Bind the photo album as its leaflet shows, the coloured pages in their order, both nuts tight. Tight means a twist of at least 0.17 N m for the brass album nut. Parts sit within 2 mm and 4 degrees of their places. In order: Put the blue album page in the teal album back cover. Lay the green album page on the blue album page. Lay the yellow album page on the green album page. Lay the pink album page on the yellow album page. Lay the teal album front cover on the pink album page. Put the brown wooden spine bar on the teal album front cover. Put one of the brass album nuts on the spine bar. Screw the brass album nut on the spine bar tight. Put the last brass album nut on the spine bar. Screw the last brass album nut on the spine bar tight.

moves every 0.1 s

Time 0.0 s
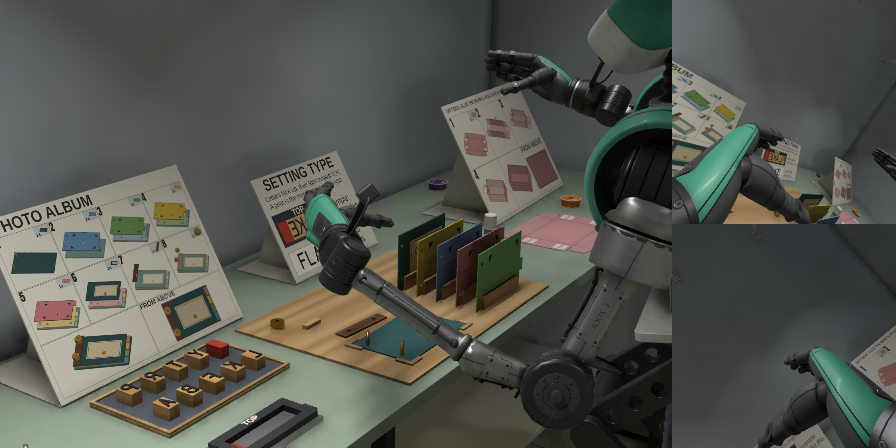C517 R579583748401503490490460591096t515488623i521606624m504606625r487607622l472604602e700628704 L508617643550513585580531448096t515512623i521394624m504394625r487393622l472396602e573655561

hold
B502504496
B506516486
B512531472
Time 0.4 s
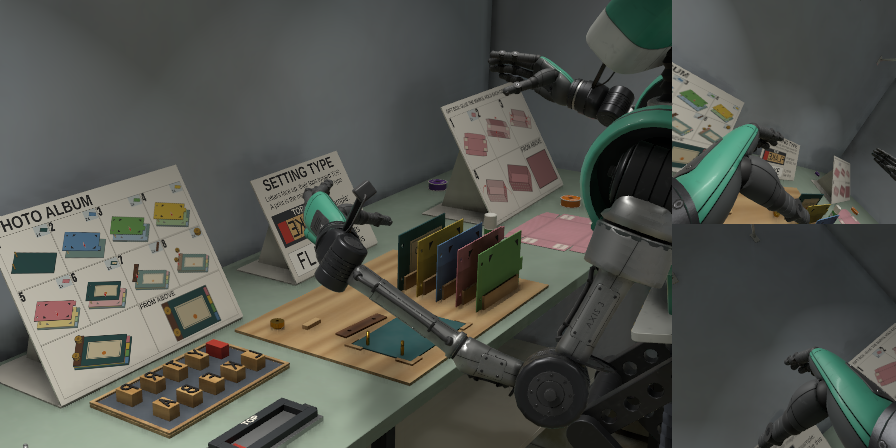C517 R581583748400503493492460592096t515488623i521606624m504606625r487607622l472604602e700628701 L507617644552514584578531446096t515512623i521394624m504394625r487393622l472396602e570655560

B518543461
B522550455
B522551454
B520546458
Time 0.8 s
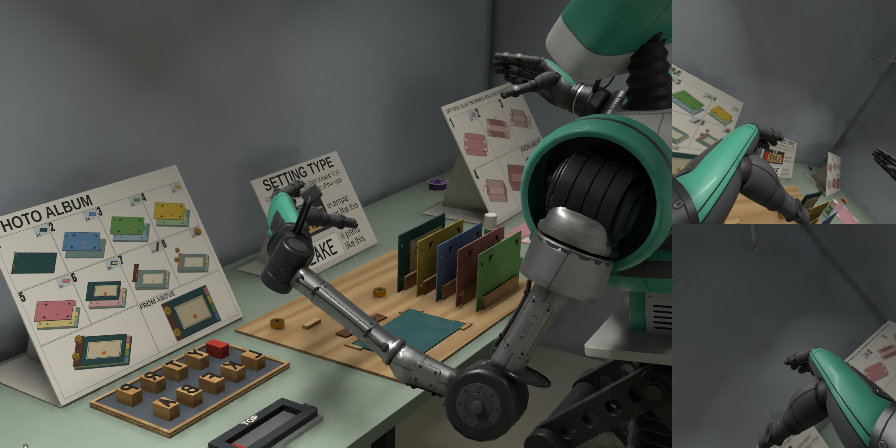C517 R579582738400504505503460591096t515488623i521606624m504606625r487607622l472604602e694628679 L493618644563512577571531437096t515512623i521394624m504394625r487393622l472396602e549655554

B515536467
B509522481
hold
hold
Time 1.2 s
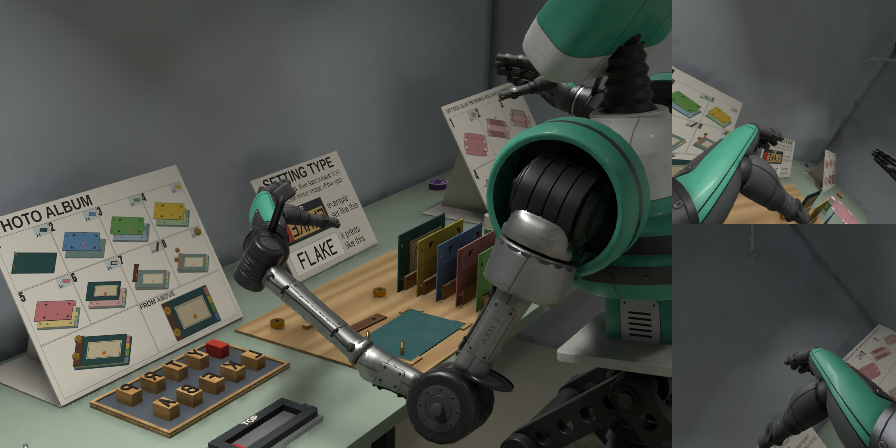C517 R579582734401504510508460591096t515488623i521606624m504606625r487607622l472604602e690628668 L488618645566512574568531434096t515512623i521394624m504394625r487393622l472396602e537655553

hold
hold
hold
hold
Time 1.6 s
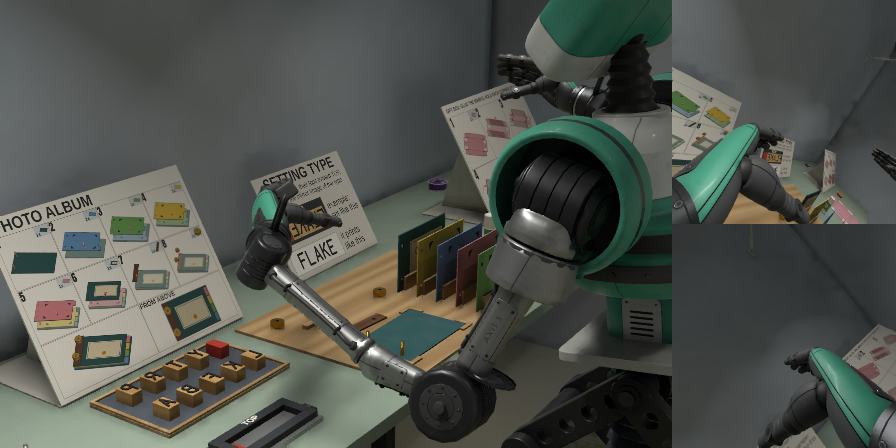C517 R580583735401503510508460591096t515488623i521606624m504606625r487607622l472604602e690628668 L489617646566513574568531434096t515512623i521394624m504394625r487393622l472396602e537655553

Rr500499500
Ri501500500m501500500r500480501l501492504
Ri502500500m502500500r501448487l503463506
Ri502500500r502438457l507439486
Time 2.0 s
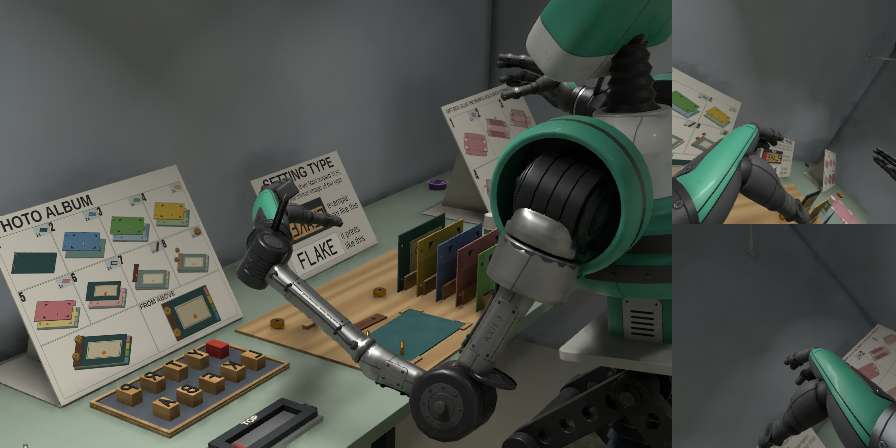C517 R580583735401503510508460591096t515488623i523605624m505606625r488567616l474579609e690628668 L489617646566513574568531434096t515512623i521394624m504394625r487393622l472396602e537655553

Rr502459447l506447460
Rr502487461l505474456
Rr501499488
Rr500500498
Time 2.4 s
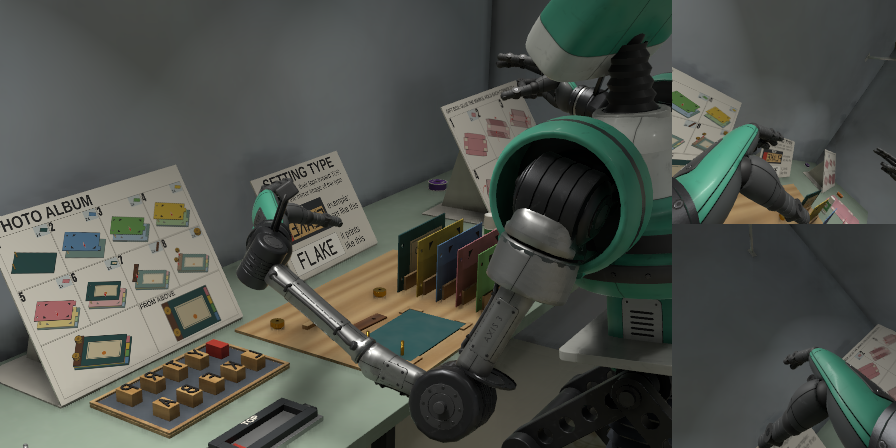C517 R580583735401503510508460591096t515488623i523606624m506606625r490540569l479538564e690628668 L489617646566513574568531434096t515512623i521394624m504394625r487393622l472396602e537655553

Rt500502501i500494501m500497500r500500497l500501495 L500501501500501502500t500498501i500502501m500503500r500503500l500502501
R500498500t500508501i500489501m500492500 L500511504499504510500t500492501i500508501m500508500r500509500l500506503
R500497500t500511501i501486501m500488500 L499522507498508520500t500489501i500511501m500512500r500512500l500508504
Rt500512501i501488500m500488500 L499528509498511525500t500488500i500513500m500512500r500512500
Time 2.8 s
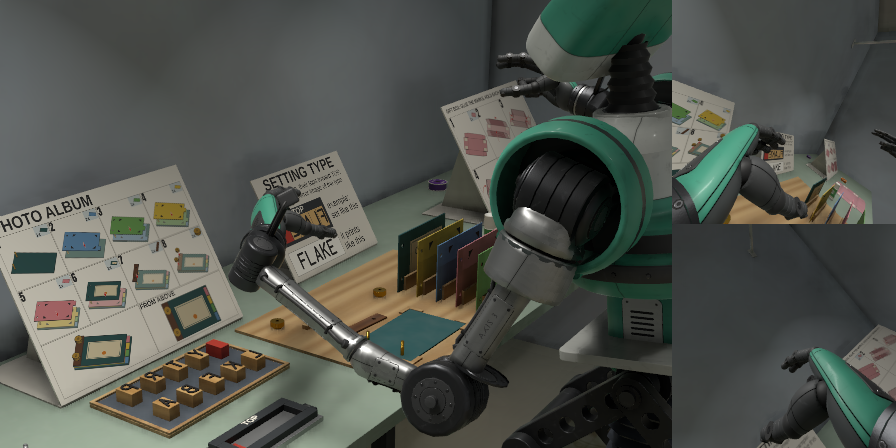C517 R580582735401503510508460591082t515497624i524592626m506596625r490540566l479539560e690628668 L489624648568526569556541428083t515503624i521405626m504404625r488404622l472402606e535654554

Rt500512500i500489500m500488500 L499528510498512527500t500488500i500511500m500512500r500512500l500505502
Rt500512500i500489500m500488500 L499528510497512528500t500487500i500511500m500512500r500512500l501507503
Rt500512500i500488500m501488500 L500528510497512528500t500486500i500512500m500512500r500512500l500512503
Rt500512500i500488500m501488500 L500528510497512528500t500488500i500511500m500512500r500512500l500515502
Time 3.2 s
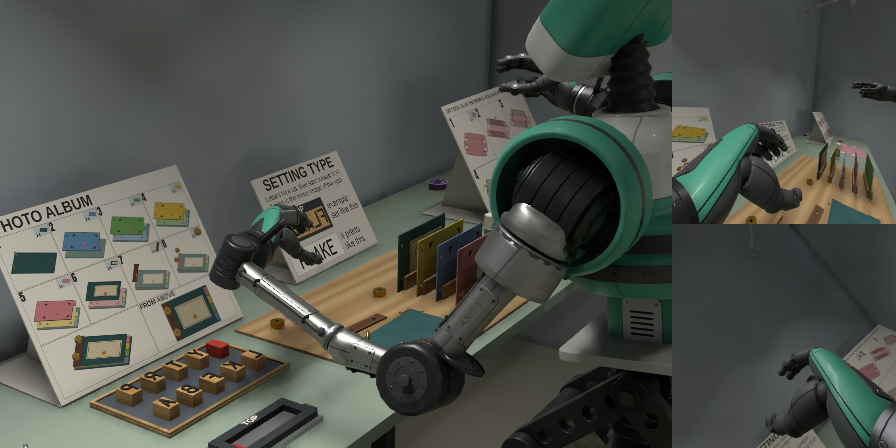C517 R580582735401503510508460591053t515512625i524578626m506581625r490540566l479539560e690628668 L489636651563554555524554420052t515487624i521420626m504419625r488419622l472414610e527649558

Rt500511500i500488500m500488500 L501529510497512528500t500490500i500512500m500512500r500512500l500513500
Rt500509500i500487500m500488500 L501529509497511528500t500491500i500512500m500512500r500512500l500510499
Rt500509500i500494500m500488500 L502529509498511528500t500491500i500513500m500512500r500512500l500511500
Rt500510500i500494500m500495500 L502528509498511527500t500491500i500506500m500511500r500507500l500512500
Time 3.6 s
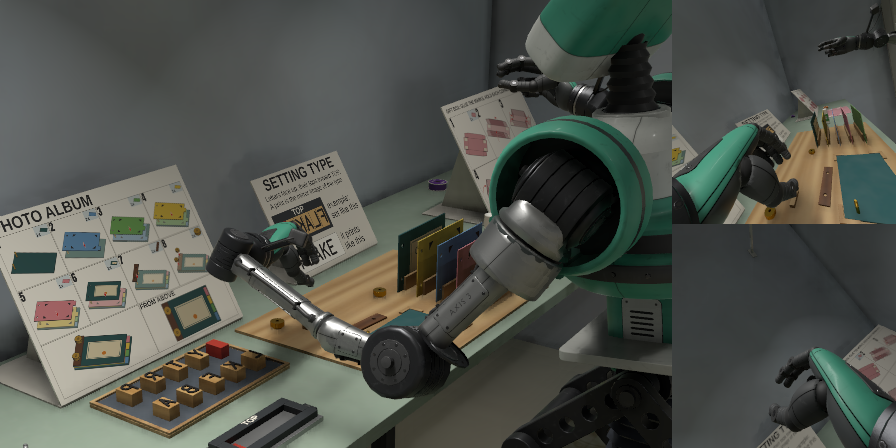C517 R580582735401503510508460591029t515522625i524565626m507568626r490540566l479539560e690628668 L489648654548575545493555416029t515477624i521433626m504432625r488432622l472427609e523645561

Rt500510500m500494500 L502527509498511525500t500491500i500506500m500505500r500505500l500505500
Rt500503499i500495499m500497499l500500499 L501517506498507516500t500498499i500504499r500503500l500505500
Rt501511497i499493498m500491498r500500498l500500498 L500507502t501490497i500510498m500503499r500503500
R500499500t500501500i500499500m500499500r499500500l501500500 Lt500498500i500501500m500501500
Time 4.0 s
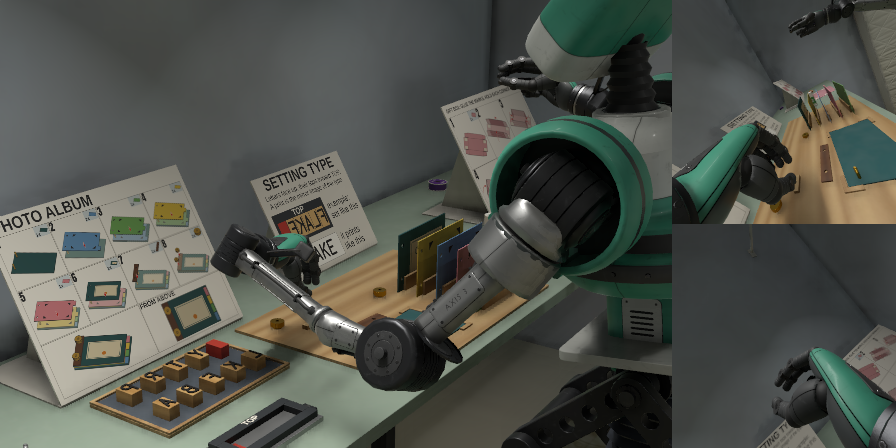C517 R580582735401503510508460591010t516534623i523558624m507559624r490540565l479539559e690628668 L489656657533586539472548417011t516466623i521442624m504439625r488438622l472436609e521644563

Rt500508498i499498499m500497499r500500499l500500499 Lt500495499i500502499m500502499
Rt499497501i500504501m500503501r500500501l500500501 L500499500t499504501i500496501m500499500
Lt499500500i499500500m500501500
L500499501t500493498i500503499m500502499
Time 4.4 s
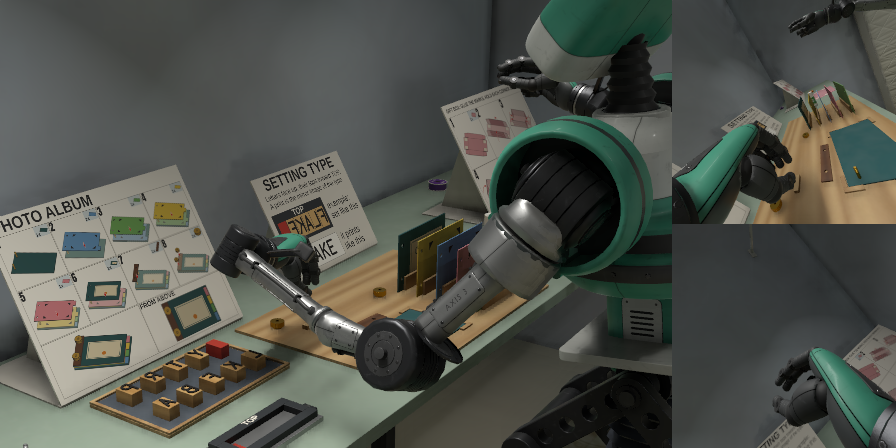C517 R580582735401503510508460591013t515533624i523562625m507562625r490540566l478539560e690628669 L489656657533586539473548417012t515467623i520441625m504440625r488439622l472436609e521644563

R501500500 L501499501t501486496i500508498m500504499
Lt500502501i500499501m500499501
Li500495502
R500499500
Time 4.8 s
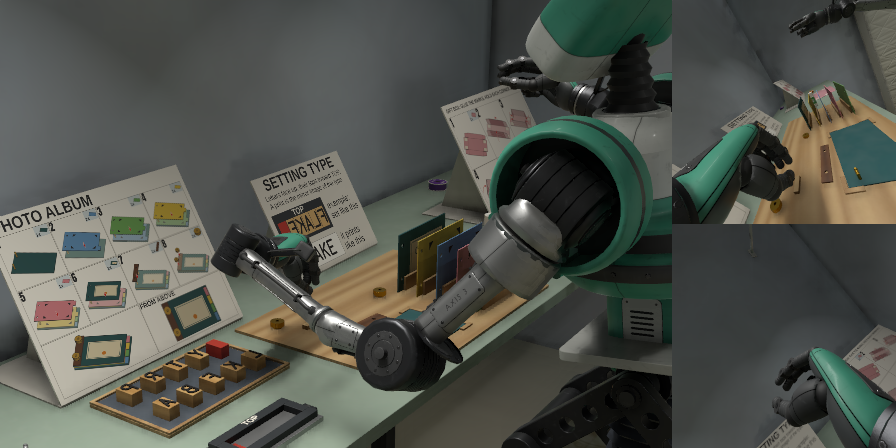C517 R580582735401503510508460591015t515532624i523562625m507562625r490540566l478539560e690628668 L489656657533586539473548417010t515465624i521441625m504440626r488439622l472436609e521644563

Lm500499500
hold
R496501498500499500500
R490503496499497499500
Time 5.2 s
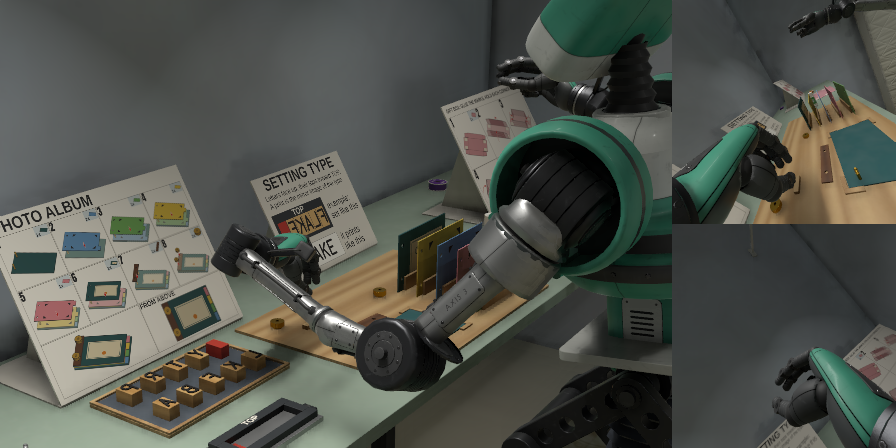C517 R579582735400503509507460591015t515532624i523562626m507562625r490540566l478539560e690628669 L489656657533586539473549417013t515467624i521440626m504439625r488439622l472436609e521644563

R483506494499495497500e495500511
R476509491499493495500e492501516
R470511487499491494500e489501520
R463515482499489492500e488499525
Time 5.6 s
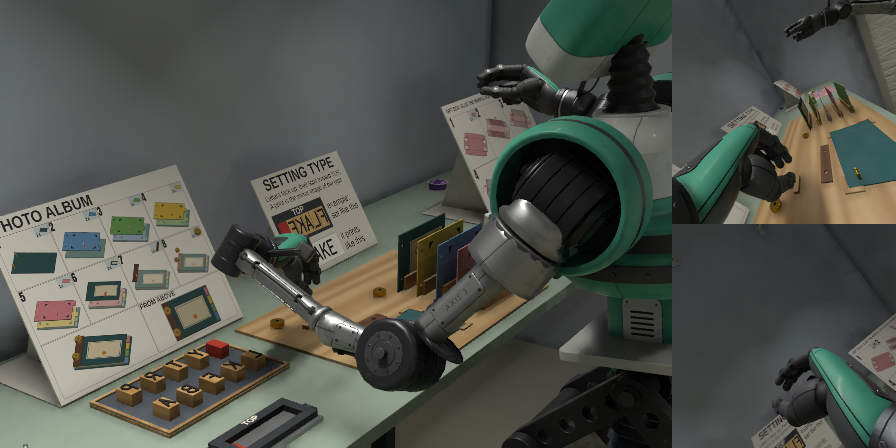C517 R570586731400509500496461592015t515532624i523562626m507562625r490540566l478539560e687628675 L489656657533586539473548417013t515467624i521440626m504439625r488439622l472436609e521644563

R458517477500486490500e486496528
R456521471501484487500e484493531
R455525465503482485500e483489533
R457531459504480482500e482486534 L500500500
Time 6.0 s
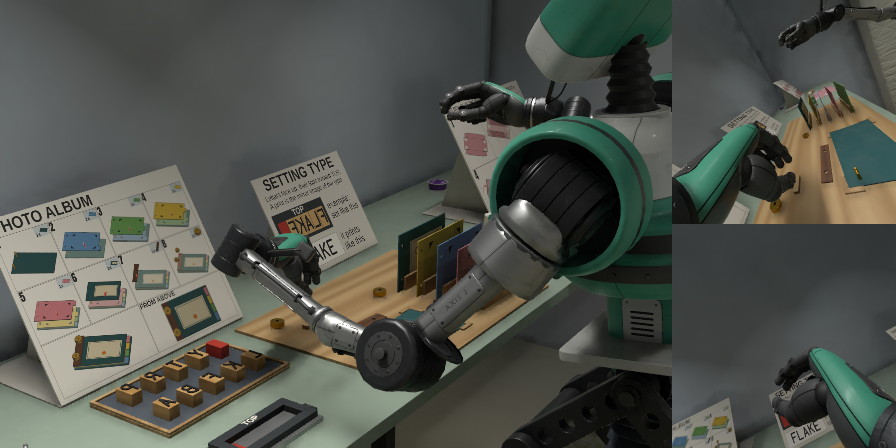C517 R551596717407528476466463587015t515532624i523562626m507562625r490540566l478539560e680626687 L489656657533586539473548417013t515467624i521440626m504439625r488439622l472436609e521644563

R461535456506479480500e481481534
R468539455509478478500e481476533
R477543456510477477500e482471531
R487544461511477477500e483467528
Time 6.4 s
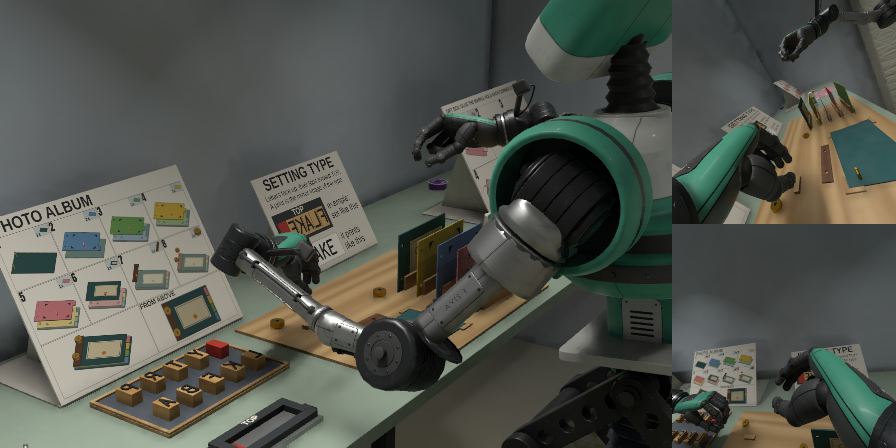C517 R539614698431557455432470566015t515532624i523562626m507562625r490540566l479539560e672618700 L489655657533586539473548417013t515467624i521440626m504439625r488439622l472436609e521644563

R496542469511478478500e485465525
R503538480510481480500e488464521
R508531491508485484500e492464515
R510523503506489487500e496463511
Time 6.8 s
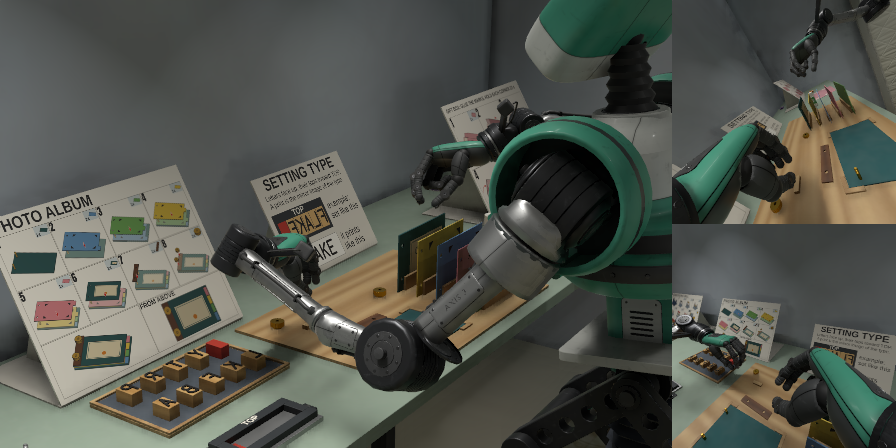C517 R542629691461577451412483543015t515532624i523562626m507562625r490540566l479539560e667604709 L489656657533586539473548417013t515467624i521440626m504439625r488439622l472436609e521644563

R512516513504493490500e499466506
R513510521503498492500e503469502
R515506527503501494500
R517504532503503496500e509473496 Le500501500
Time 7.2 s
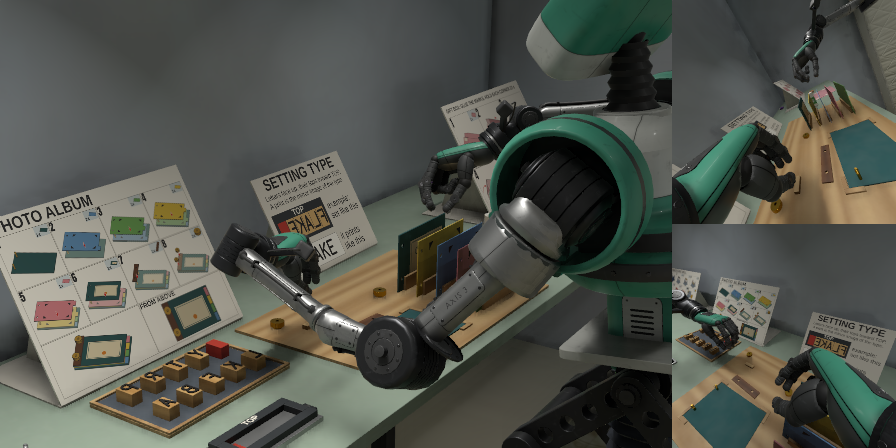C517 R548634700471583453409490540015t515532624i523562626m507562625r490540566l478539560e668590710 L489656657533586539473549417013t515467624i521440626m504439625r488439622l472436609e521643563

R519502535502505497500e512477493
R520498538501507498500e513481491
R522498537501508498500e513484490
R523497535501508500500e516488488
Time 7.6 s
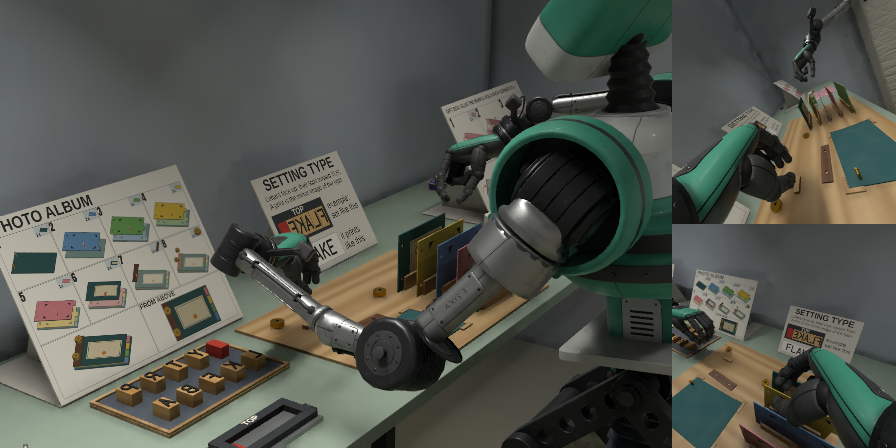C517 R556633715468585458413492548015t515532624i523562626m507562625r490540566l478539560e673582706 L489655657533586539473549417013t515467624i521440626m504439625r488439622l472436609e521644563

R523496532500509501500e514490488
R522496529500508501500e514493488
R520496526500508501500e513495489
R518497522500507502500e511497490
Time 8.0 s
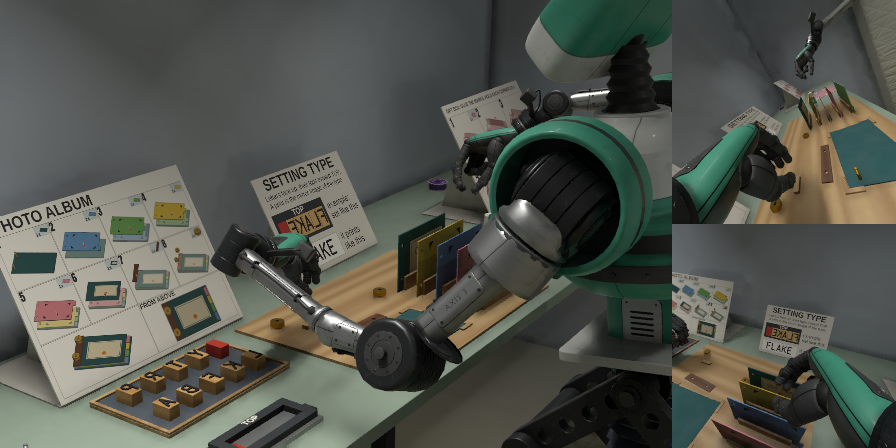C517 R564632726462584462419490558015t515532624i523562626m507562625r490540566l479539560e679579702 L489655657533586539473549417013t515467624i521440626m504439625r488439622l472436609e521644563

R515497518499506502500e509498492
R512499512499504501500e506499494
R508498509500503501500e505498495
R504499505e502500498
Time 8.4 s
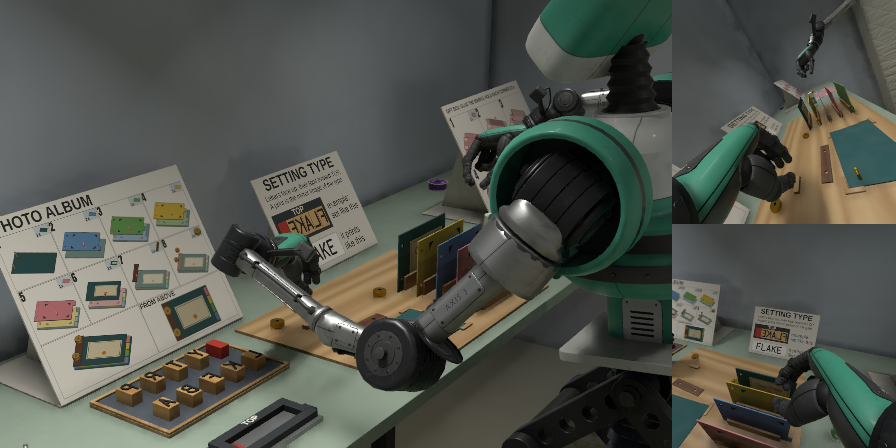C517 R568631731458583463423489563015t515532624i523562626m507562625r490540566l478539560e682578699 L489656657533586539473549417013t515467624i521440626m504439625r488439622l472436609e521644563

hold
hold
hold
hold
Le497498496
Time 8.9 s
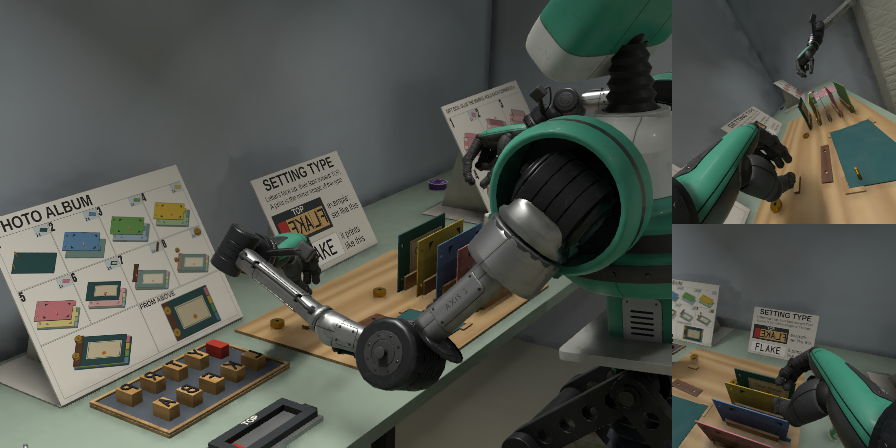C517 R568631732458583463423489563015t515532624i523562626m507562625r490540566l478539560e682578699 L489656657533586539473549417013t515467624i521440626m504439625r488439622l472436609e521644563

Le489492486
R501500499 Le482485479
Le480481477
Le481479479
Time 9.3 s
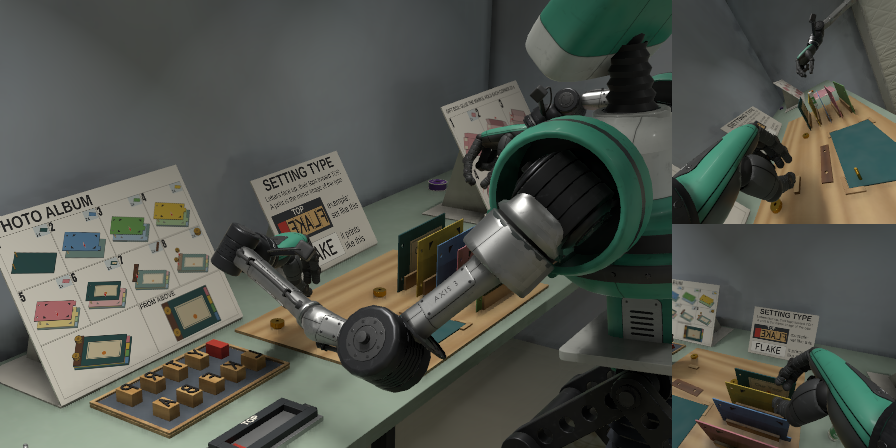C517 R568631731458583463423489563015t515532624i523562626m507562625r490540566l479539560e683578698 L489655657533586539472548417013t515467624i521439626m504439625r488439622l472436609e515639556

Le482478481
Le483476483
Le484476486
L500500499e485475488
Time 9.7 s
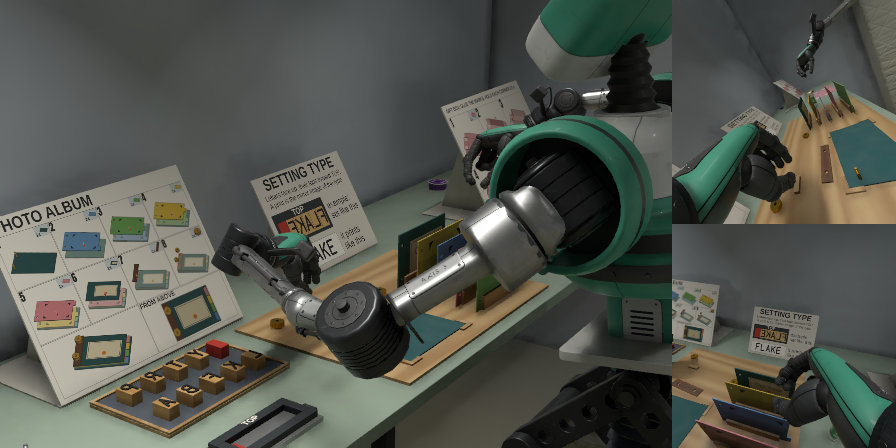C517 R568631731458583463423489563015t515532624i523562626m507562625r490540566l478539560e683578698 L489655657533586539473548417013t515467624i521439626m504439625r488439622l472436609e508629550

Le486475490
Le487475493
Le489476495
L499499499e491480497
